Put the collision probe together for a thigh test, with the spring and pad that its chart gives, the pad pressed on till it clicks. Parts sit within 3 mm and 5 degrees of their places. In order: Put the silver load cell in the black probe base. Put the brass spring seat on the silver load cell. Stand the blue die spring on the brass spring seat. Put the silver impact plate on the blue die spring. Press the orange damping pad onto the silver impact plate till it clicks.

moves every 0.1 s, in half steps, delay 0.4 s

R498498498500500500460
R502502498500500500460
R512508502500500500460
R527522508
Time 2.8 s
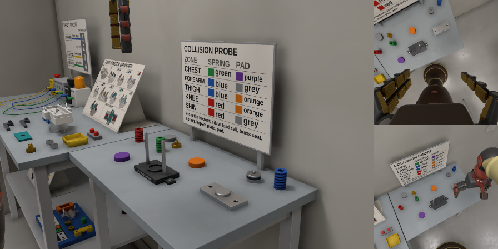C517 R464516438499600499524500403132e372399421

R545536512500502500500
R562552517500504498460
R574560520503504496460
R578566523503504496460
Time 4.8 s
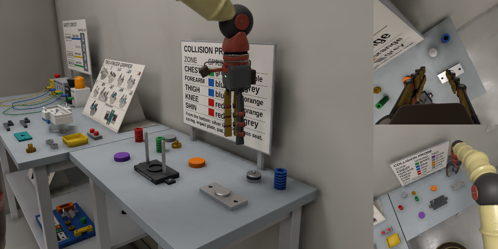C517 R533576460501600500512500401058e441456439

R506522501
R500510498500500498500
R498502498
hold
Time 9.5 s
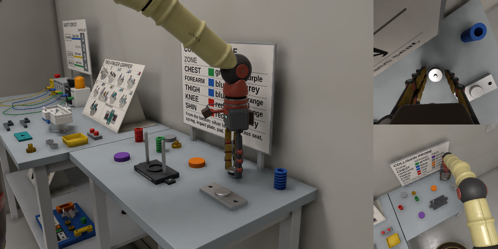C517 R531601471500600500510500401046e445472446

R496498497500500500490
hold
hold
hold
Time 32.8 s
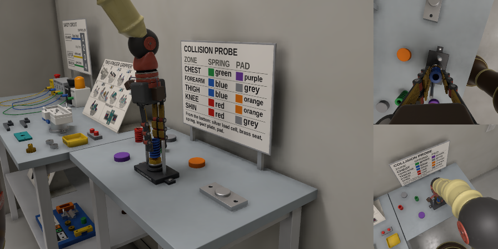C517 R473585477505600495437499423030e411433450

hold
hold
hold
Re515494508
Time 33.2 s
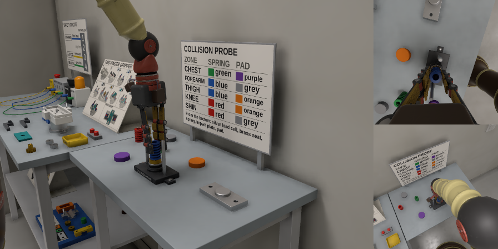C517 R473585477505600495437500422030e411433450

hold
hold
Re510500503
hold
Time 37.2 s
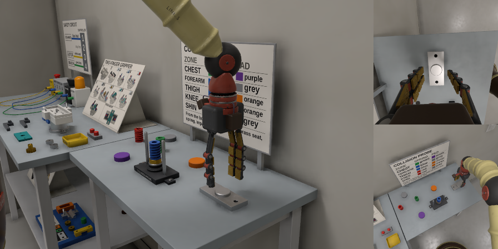C517 R518594439500600500419500442068e439454429

R498506498
hold
hold
R498498500500502500460
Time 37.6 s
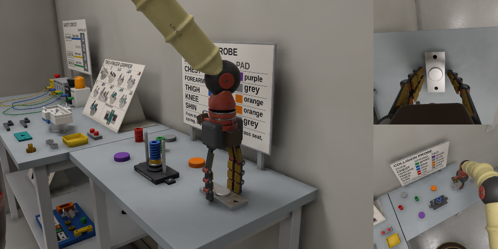C517 R518603439500600500419500442068e442460429

R500498500500502500460
R500496500500500500460
hold
R496496497500500500460
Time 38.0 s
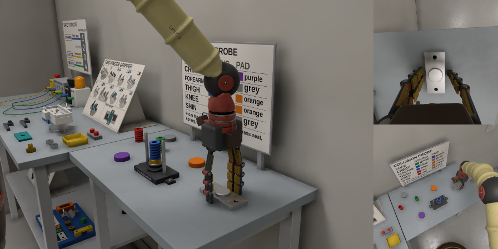C517 R518603439500600500418500442068e442460429

R496496497500500500460
R498498500500500500460
R498498500500500500490
R498498500500500500490
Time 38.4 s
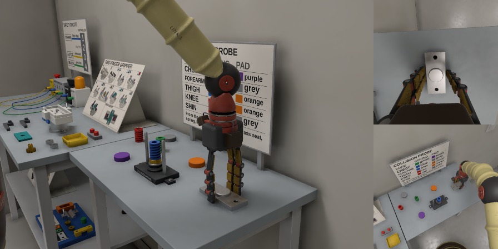C517 R518603439500600500418500442054e442460429

R498498500500500500490
hold
hold
hold
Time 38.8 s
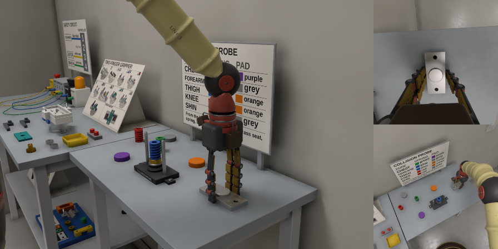C517 R518603439500600500418500442053e442460429

hold
R498486498
R498472498
R498444500
R492422503
R482402514
R468398524
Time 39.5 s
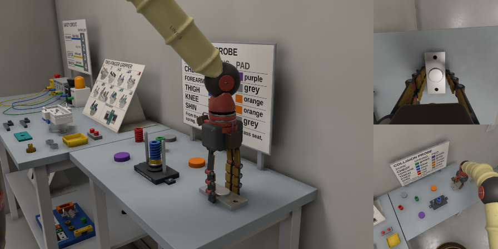C517 R518602439500600500418500442053e441459429

R452406538
R439422548
R429440559
R422452566
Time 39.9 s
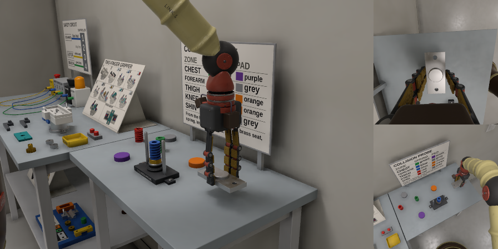C517 R515583442501600500418501442053e434445430

R418460567
R416464567502498502500
R414466567
R416472565
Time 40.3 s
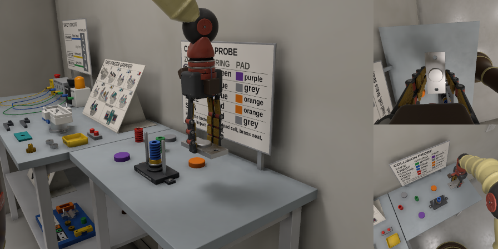C517 R503571452501600500418500442053e421432435

R421484564
R428502557
R448522539
R471536522
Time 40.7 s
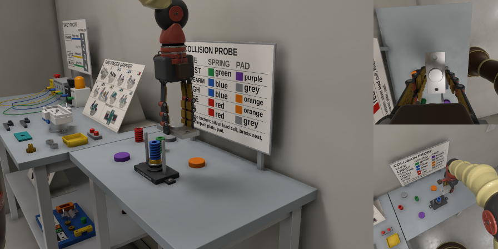C517 R484564468501600500419501442053e409424440

R487534506
R496520499
R498504498
R496498497
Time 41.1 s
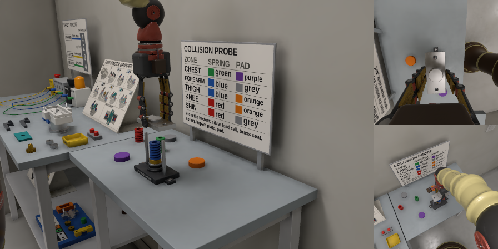C517 R474567477500600500419500442053e406423445

hold
hold
hold
hold
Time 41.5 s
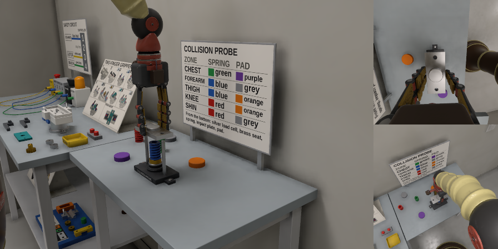C517 R473571477500600500419500442053e407425446

hold
R499496496
hold
R499496496
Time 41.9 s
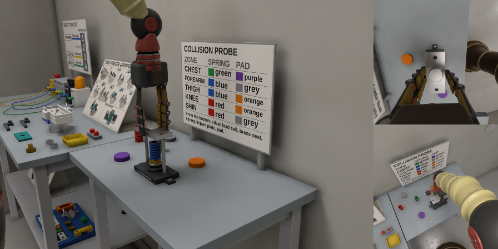C517 R473571478500600500419500442053e407425446

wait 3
R500498498
R500502498
R500506498
R500508498
R498510498
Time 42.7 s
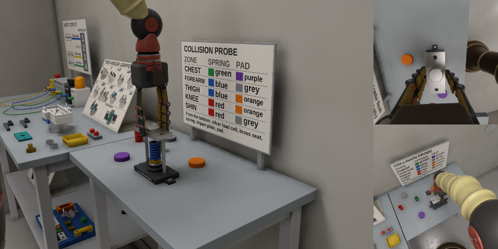C517 R473572477500600500419500442053e407425446

R498510498
R498510498
R498508498
R498508498
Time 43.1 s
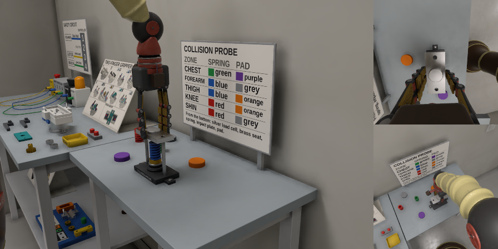C517 R473574478500600500419500442053e409426446

R498508498
hold
hold
R498498498500500500514
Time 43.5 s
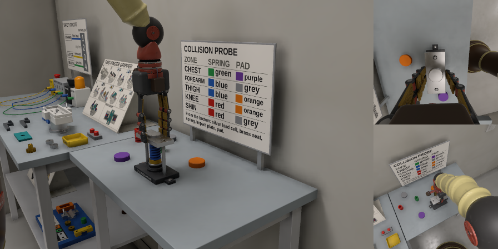C517 R473577477500600500419500442053e410428447

hold
hold
hold
hold
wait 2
